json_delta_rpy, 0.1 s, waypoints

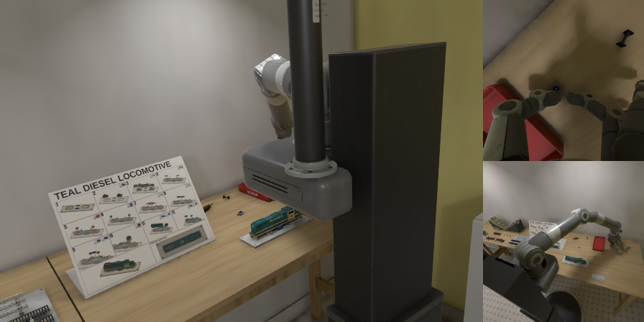R 719 -401 26, 17 -12 -98, -61 -80 0, 10, tips 0 -18 158, 30 125 156, 0 16 160, -30 125 157. Base. Camera -531 580 596, 82 -50 -29, -54 -84 -9

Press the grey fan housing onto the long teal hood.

{"arm": {"position": {"x": 1.5, "y": 2.8, "z": 6.6}, "rotation": {"roll": -0.2, "pitch": 0.3, "yaw": -0.1}, "grip": 0.17, "thumb": {"thumb_x": 0.0, "thumb_y": -8.4, "thumb_z": -0.5}, "index": {"index_x": 0.0, "index_y": -0.1, "index_z": 0.4}, "middle": {"middle_x": 0.0, "middle_y": 8.5, "middle_z": 0.0}, "ring": {"ring_x": 0.0, "ring_y": -0.6, "ring_z": 0.2}}}
